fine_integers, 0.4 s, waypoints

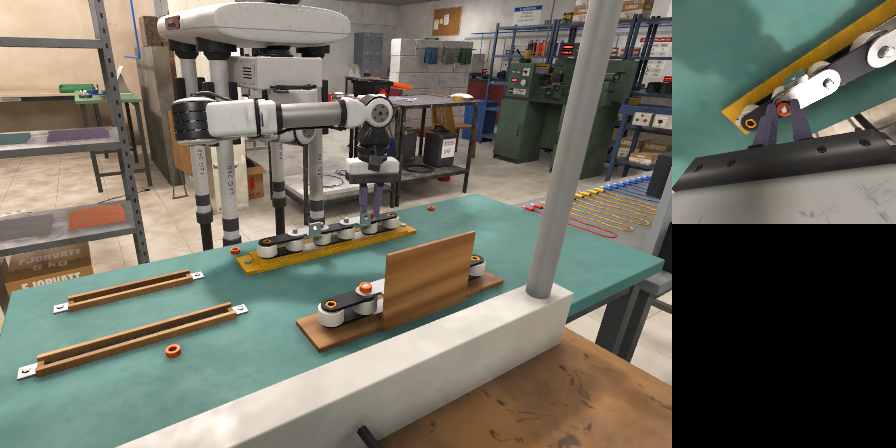R 577 4 69, 0 0 -100, -41 -91 0, 19. Base. Camera 1245 -577 399, -75 54 -38, 58 81 2
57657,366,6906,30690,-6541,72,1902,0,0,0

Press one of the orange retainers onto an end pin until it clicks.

57650,363,6336,30683,-6538,-2,0,-2,8,0
